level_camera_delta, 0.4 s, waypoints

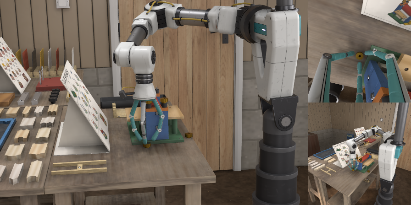R -42 556 1727, 0 100 -1, 12 1 99, 39, tips 0 -25 199, 23 13 200, -23 13 199. Base. Camera 588, -1 24 97, 100 2 0

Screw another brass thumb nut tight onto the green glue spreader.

R500517500500501500499t500500500i500500500m500500500 B500500500
